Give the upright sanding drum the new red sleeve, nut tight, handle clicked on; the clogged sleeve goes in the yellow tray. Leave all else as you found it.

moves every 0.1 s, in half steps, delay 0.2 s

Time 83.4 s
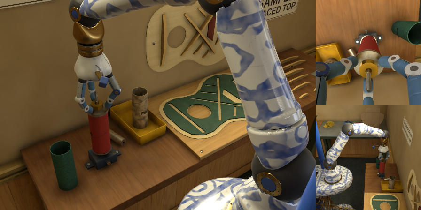C537 R464622416500600500400500498040t500472646i524514646m476514646e530535375

R500500500500390500500
R500500500500388500500
R502500500500390500500
R500500500500390500500
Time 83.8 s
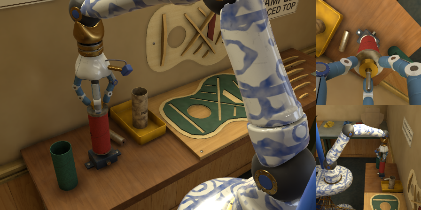C537 R464622416500600500435500424040t500472646i524514646m476514646e532535379

R500500500500390502500
R500500500500388502500
R500500500500398500500
R500500500500436500500
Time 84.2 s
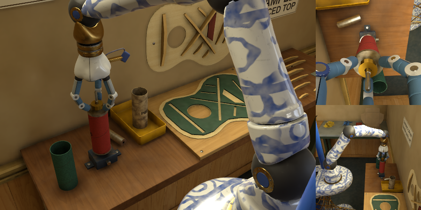C537 R464622416500600500513500401040t500472646i524514646m476514646e534536382

hold
hold
R500500500500500500500
R500500500
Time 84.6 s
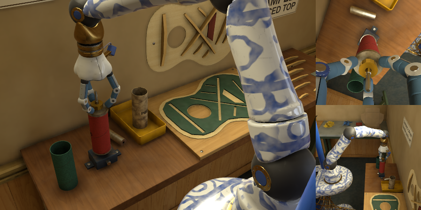C537 R464622416500600500558500419040t500472646i524514646m476514646e536537385

Rt500501500i498499500m502499500
R500498500500502500500t500507500i494496500m507496500
Rt500511500i490494500m510495500
R500500500500504500500t500508500i494496500m506497500
R502500500500512500500t500501499i496498498m504498498
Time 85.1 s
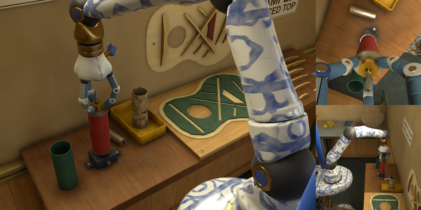C537 R464622416500600500558500418032t500476646i521512646m479512646e536537385

R502502500500546500500t500506496i490494494m511494494
R502502500500584500500t500512493i484491490m517490490
R500500500500604500500i485492492
R500498500500608498500m515490491
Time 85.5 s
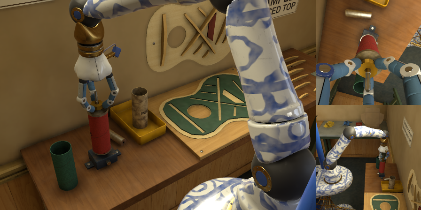C537 R464622416500600500536500407026t500479646i518510646m482511646e535537384

R500498500500612498500
R502498500500610500500m515489492
R502498500500612500500t500511495m514489492
R502498502500612500500
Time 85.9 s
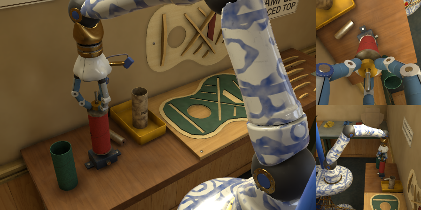C537 R464622416500600500456500410025t500479645i517510645m482511646e533536380

R502498500500612498500
R502498500500610498500
R502498500500612500500
R504498500500610500500
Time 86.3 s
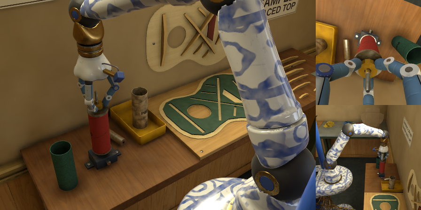C537 R464622416500600500404500472025t500479645i517510645m482511646e531535377

R504498500500610498500
R502498500500610498500
R502498500500610500500
R504498500500612500500
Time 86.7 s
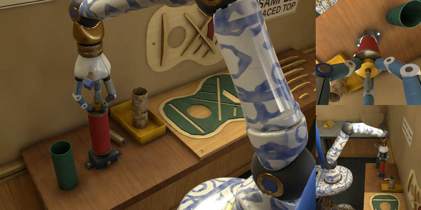C537 R464622416500600500415500552025t500479645i517510646m482511646e528535373

R502498498500612500500
R502498498500612498500
R502498498500610498500
R502498498500610500500m513488492
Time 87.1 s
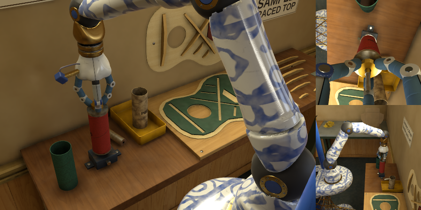C537 R464622416500600500483500599025t500479645i517510646m482511646e526535370

R502498498502610500500
R502498498500612500500
R500498498500612500500
R500498498500610498500
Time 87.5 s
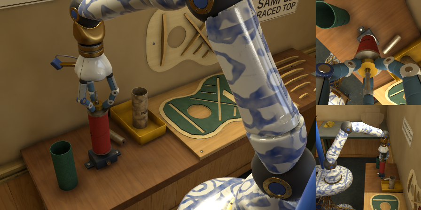C537 R464622416500600500561500579025t500479645i517510646m482510646e524535367

R500498500500612498500
R500498500500612500500
R500498500502610500500
R500498500502602500500
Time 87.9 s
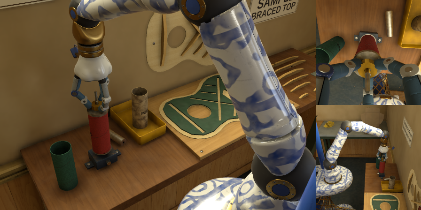C537 R464622416500600500600500507025t500479645i517510645m482510646e522535365

R500498500500566500500
R500498500500524500500
hold
hold
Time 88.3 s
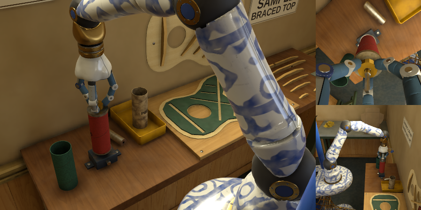C537 R464623416500600500586500450025t500479645i517510645m482510646e520536362

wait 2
R500498500500498500500t500506498i493495497m507494497
R500498500500488500500t500499500i499500500m501500500
R500498500500452500500i501500500m499501500
R500500500500414500500t500499500i501500500m499501500
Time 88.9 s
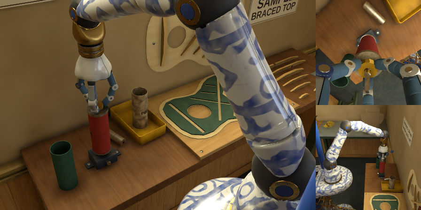C537 R464623416500600500587500450025t500479645i517510645m481510646e520535362

R500500500500394500500t500498500i502500500m498501500
R500500500500392500500t500498500i502500500m498501500
R500500500500390500500t500498499i502501499
R500500500498390500500t500500499
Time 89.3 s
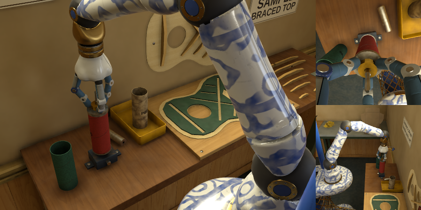C537 R464622416500600500600500503030t500476646i518511646m480511646e521535364

R500500500498388500500m499501500
R500500500500388500500i501500500m499501500
R500498500500390502500t500499501i503501501m498502500
R500498500498390500500t500498501
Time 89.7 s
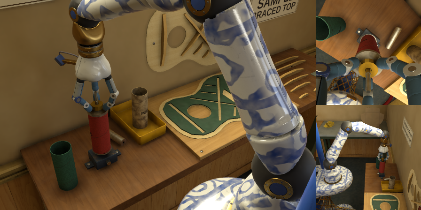C537 R464623416500600500565500576033t500475645i520512645m478511646e524535367

R502500500500390500500t500498501i503501501
R500502500500388500500t500498501
R500500500500388500500m499501500
R500500500498390500500
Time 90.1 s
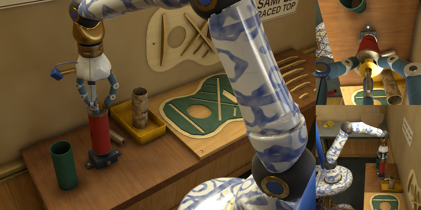C537 R464622416500600500488500599037t500473646i523513646m477513646e526534370

R500500500498390500500
R500498500500390500500
R500498500500388500500
R500500500498390500500
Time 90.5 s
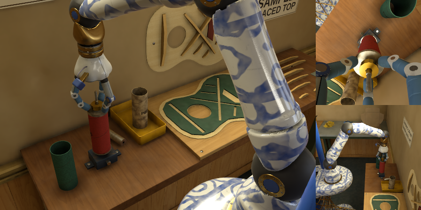C537 R464623416500600500418500557040t500472647i524513646m476514646e528535373

R500500500498390500500
R502500500500390502500
R502500500500390502500
R500500500500388500500
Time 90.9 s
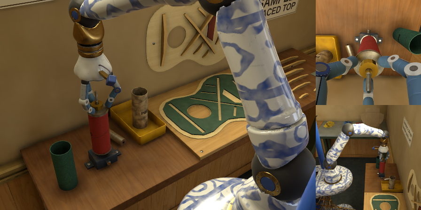C537 R464622416500600500403500477040t500472647i524513646m476514646e530535376

R500500500500390500500
R500500500500388500500
R500498500500390500500
R500500500500388500500
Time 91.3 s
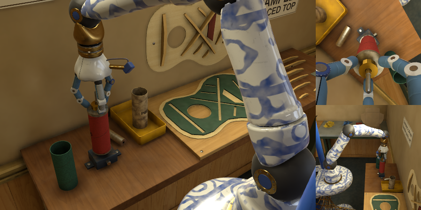C537 R464622416500600500452500412040t500472647i524513646m476514646e532536380

R500500500500390502500
R500500498498396502500e515510525
R500500500500434500500
hold
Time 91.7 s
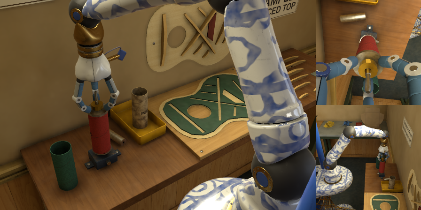C537 R464622416500600500533500405040t500472647i524513646m476514646e535537383

R500498498500498500500
hold
Rt500503500i498499500m502499500
R500500500500502500500t500508500i493496500m507496500
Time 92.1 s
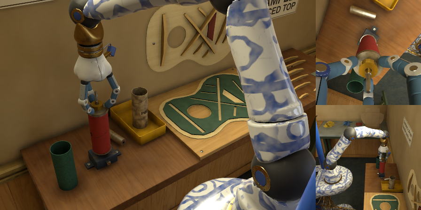C537 R464622416500600500559500419040t500472647i524513646m476514646e536538386

Rt500511500i490495500m510494500
R500500500500504500500t500502499i498499499m502499499
R502500500500512500500t500505497i494497496m505497497
R502502500500546500500t500510494i488493492m511494493
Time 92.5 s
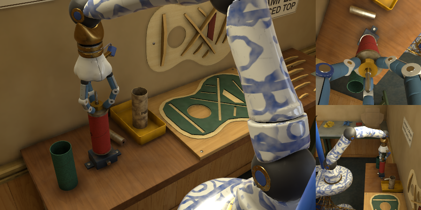C537 R464622416500600500558500418029t500478647i519511647m481511647e536538386

R500500498500584500500t500509496i490494495m510494495
R500498498500604500500i490495496
R500498500500610500500t500509496i488495495m511492494
R500498500500610498500t500510496i486494494m512491494
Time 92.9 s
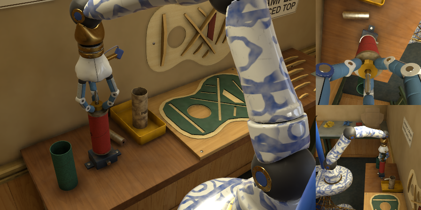C537 R464623416500600500527500404026t500479645i518509645m482511645e535537384

R500498500500610498500t500511495i485494493m513491493
R500498500500610500500
R500498500500610500500
R500498502500612498500
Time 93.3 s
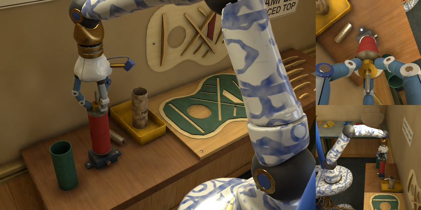C537 R464623416500600500447500415025t500479645i518509645m482511645e532536380

R500498502500612498500
R502498500502612500500
R502498502502610500500
R502498502500610500500
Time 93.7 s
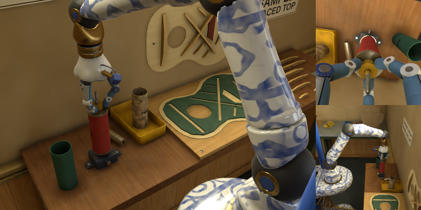C537 R464623416500600499402500483025t500480645i518509645m482511645e530535376

R502498502500610500500m513490493
R502498502500612500500
R502498502500612500500
R504498500500612498500
